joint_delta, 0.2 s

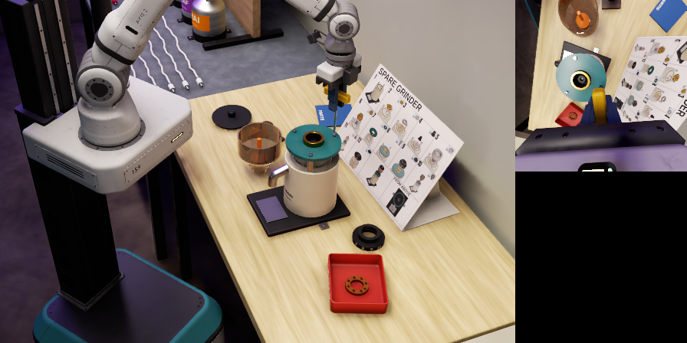R joints -34 29 97 0 54 -136, 516 310 307, 1 0 -100, 17 99 0, 16. Torso joints 574. Base. Camera 1201 -1017 1343, -43 63 -64, 82 57 0

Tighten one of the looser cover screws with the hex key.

R500501501501498484485 B500500500
